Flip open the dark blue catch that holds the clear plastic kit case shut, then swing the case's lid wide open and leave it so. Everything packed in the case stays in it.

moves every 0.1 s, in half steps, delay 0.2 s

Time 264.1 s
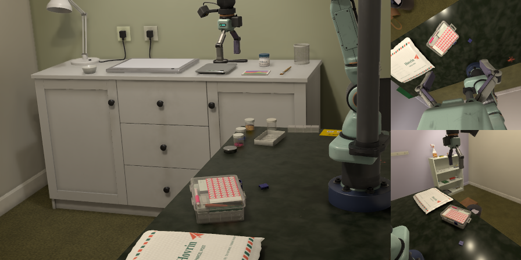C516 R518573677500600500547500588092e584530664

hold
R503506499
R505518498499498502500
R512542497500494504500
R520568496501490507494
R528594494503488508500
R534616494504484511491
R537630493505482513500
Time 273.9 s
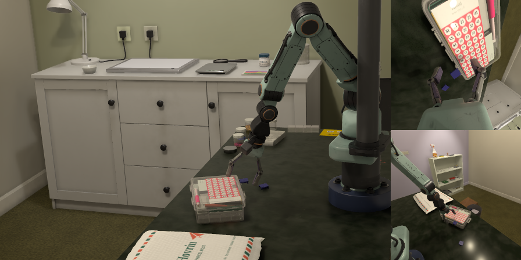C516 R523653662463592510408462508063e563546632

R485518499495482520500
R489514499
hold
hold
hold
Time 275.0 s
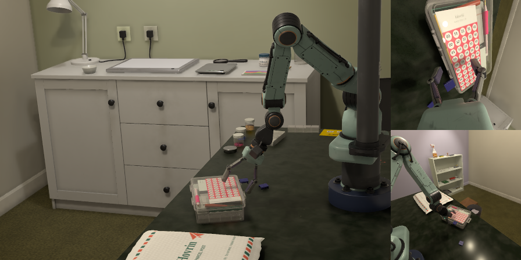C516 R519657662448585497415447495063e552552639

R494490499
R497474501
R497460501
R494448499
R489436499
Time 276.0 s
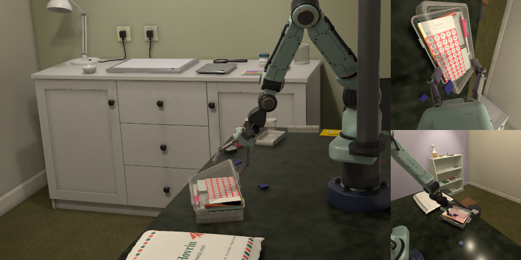C516 R513642661446584497416446495063e563542641

R430446497502500459482
R428454496503500457500
R428464496503500457493
R428476496503500462500
R430488497503500466500
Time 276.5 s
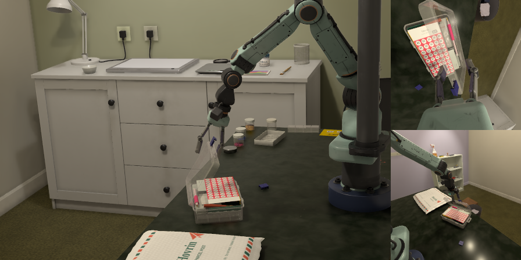C516 R500631660468595498405468494040e565540643

R432498498502500470500
R435504497502500474500
R436510498501500480500
R436516498
R439522497501500494500
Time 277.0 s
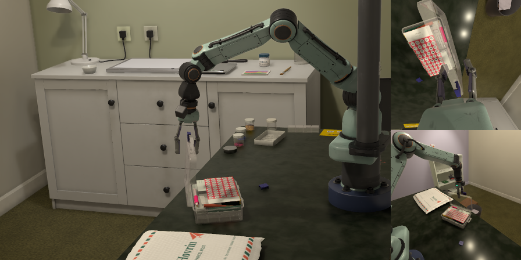C516 R486629659491600499401491494036e551551647

R442530496499500497507
R446538496499500497500
R453544497499500497518
R459550498
R465554498501500498513
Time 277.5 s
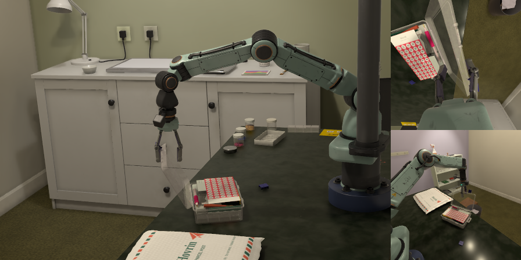C516 R474634659496600500400496494046e539564655

R471556499501500498500
R478556500501500498512
R483556498501500498500
R485556499499500497507
R485552499499500497500
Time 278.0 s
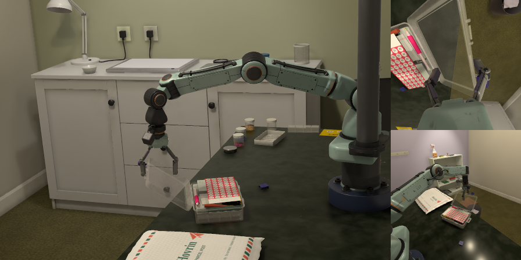C516 R468645658498600500400498494074e533578659

R485546499
R487536498
R491526500500500500507
R494516499
R496512500500500500507
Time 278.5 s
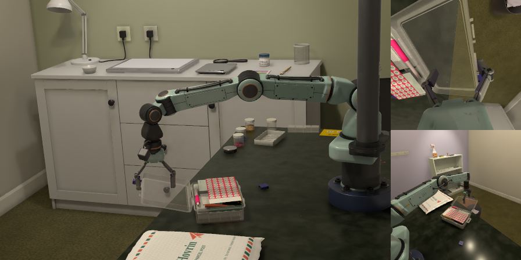C516 R465655658499600500400499494081e530590661

R498508499
R500508500
hold
hold
hold
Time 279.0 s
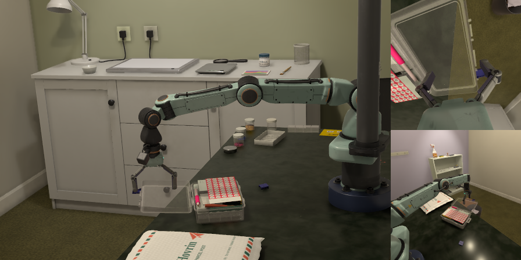C516 R464657658499600500400499494092e529593661

R500486500
R503470499
R511440501
R524420501
R546408502
